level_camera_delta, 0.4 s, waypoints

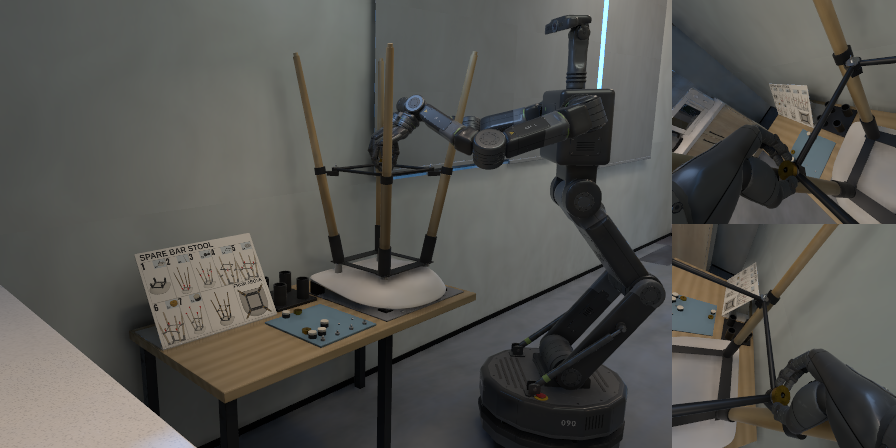R 180 219 2287, 0 100 3, -99 1 -16, 21, tips 14 29 124, 24 63 125, 6 66 125, -10 43 56, -22 42 51. L 169 218 1942, 0 100 -4, 96 1 26, 21, tips 17 -30 124, 24 -66 125, 6 -67 125, -10 -43 56, -22 -41 51. Base. Camera 1266, 0 21 98, 100 0 0

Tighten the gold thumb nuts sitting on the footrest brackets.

R501500501500478500506t500497500i500504500m500503500r500500500l501499501 L500501500500479501506t501503500i500497500m500497500r500500500l500500501 B500500500
